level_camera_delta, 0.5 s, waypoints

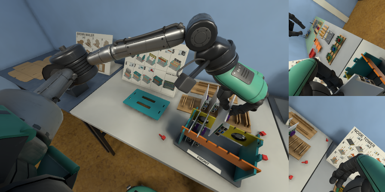R 464 160 32, 0 100 0, 45 0 89, 12, tips 15 34 125, 24 60 126, 6 61 125, -10 40 66, -21 39 60. L 217 245 193, 24 95 21, -77 5 64, 0, tips 15 -40 124, 24 -52 126, 6 -54 125, -10 -42 56, -22 -42 51. Base. Head 28 37. Camera 1289, -4 69 72, 100 6 0

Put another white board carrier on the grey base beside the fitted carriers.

R500500500500500500501t500500500i499500500m500500500r500500500l500500500 L497512504493498493500t502487495i497509496m500506498r500500500l500500500 B500500500
